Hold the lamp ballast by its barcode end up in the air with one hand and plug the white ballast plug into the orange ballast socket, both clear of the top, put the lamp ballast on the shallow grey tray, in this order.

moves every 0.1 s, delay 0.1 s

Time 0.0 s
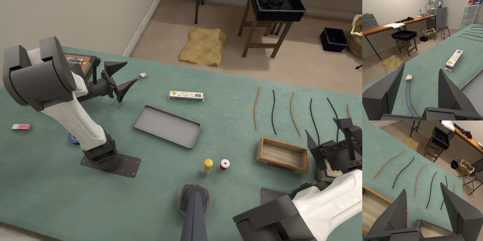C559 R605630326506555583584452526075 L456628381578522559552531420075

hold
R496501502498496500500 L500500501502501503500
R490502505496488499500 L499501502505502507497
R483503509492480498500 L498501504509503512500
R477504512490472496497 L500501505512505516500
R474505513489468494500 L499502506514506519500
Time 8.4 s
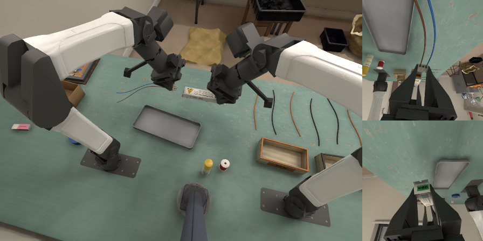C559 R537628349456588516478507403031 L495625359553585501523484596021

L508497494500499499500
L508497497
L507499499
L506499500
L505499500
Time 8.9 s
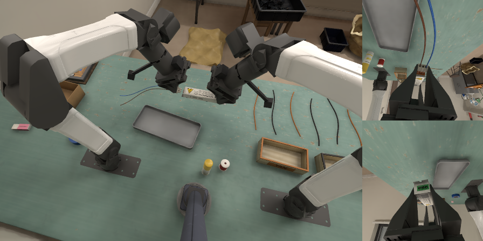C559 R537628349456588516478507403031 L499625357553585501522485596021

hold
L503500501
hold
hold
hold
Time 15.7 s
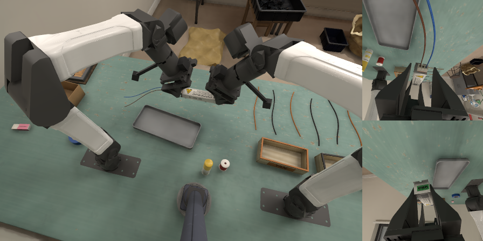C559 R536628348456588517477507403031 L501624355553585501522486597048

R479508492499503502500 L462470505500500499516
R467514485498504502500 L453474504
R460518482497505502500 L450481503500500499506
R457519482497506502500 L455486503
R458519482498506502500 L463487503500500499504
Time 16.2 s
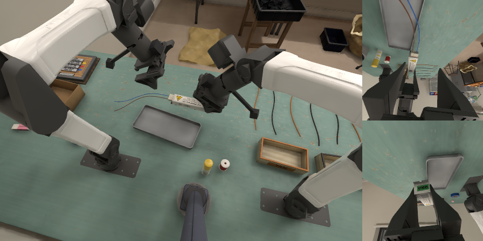C559 R524634341456589515471502404031 L479612358553585501521486597071

R462518483498506502500 L473489501
R469515486498505503500 L482493500
R476510490 L491497500500500500500
R482506493500502502500 L497498500
R489502498
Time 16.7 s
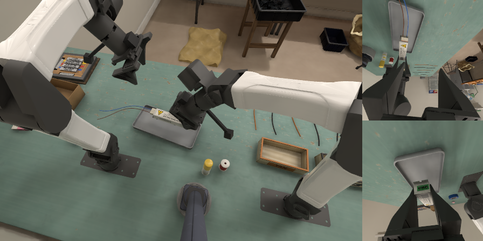C559 R511642333457589514464497407031 L469609359553585501521485597075

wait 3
R495497504
hold
hold
R495503506
R495509507
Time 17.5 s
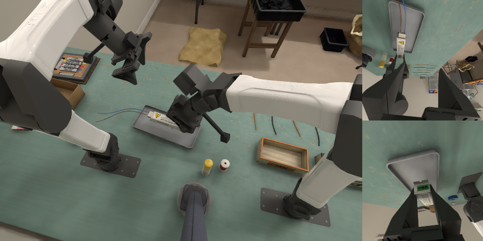C559 R509643332457589514463496407031 L469609359553585501521485597075

R496516507503500502500
R498519508504501502500
R499517509
R499513508
R498510507
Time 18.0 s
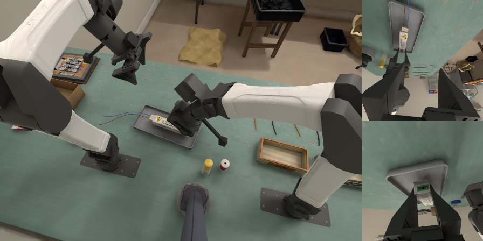C559 R509652334457589516462498408031 L469609359553585501521485597075

R497510506
R496509505
R496508504
hold
hold
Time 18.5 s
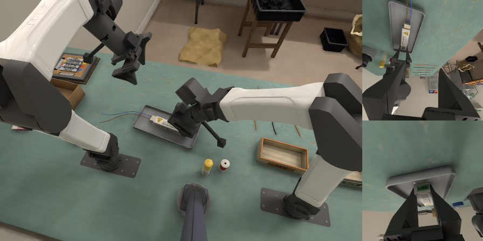C559 R508657335456588517462499408031 L469609359553585501521485597075

hold
R500504501501500500517
hold
R501504501
hold
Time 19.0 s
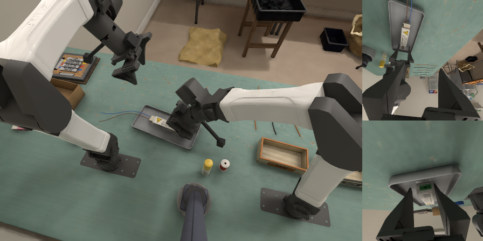C559 R508657335455587518462500408048 L469609359553585501521485597075

R502502500
R506493497
R510481494499499499511
R513465493
R513454494500500501522
R511452496501500501500
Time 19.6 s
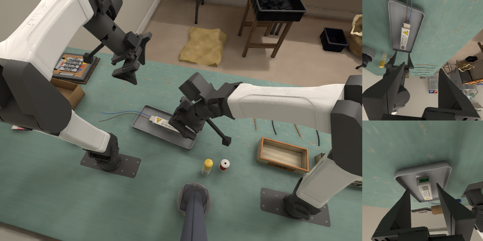C559 R513646333456588517462499407070 L469609359553585501521485597075

R510457496501500501505
R508467496
R506477497
R503486499
hold
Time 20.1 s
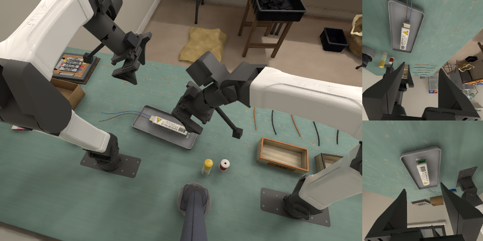C559 R516632332456588518462499408075 L469609359553585501521485597075

hold
hold
hold
hold
hold
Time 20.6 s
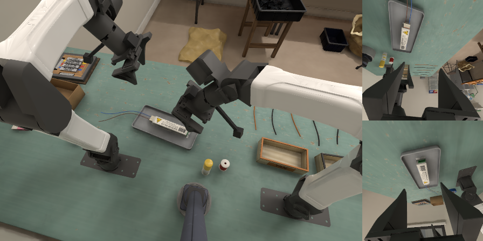C559 R516632332456588518462499408075 L469609359553585501521485597075

hold
hold
hold
hold
hold
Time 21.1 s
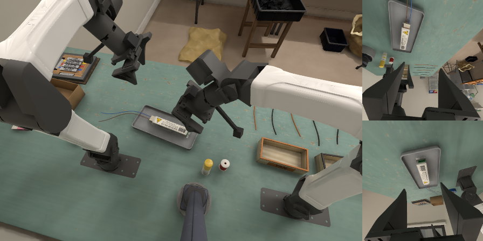C559 R516632332456588518462499408075 L469609359553585501521485597075

done
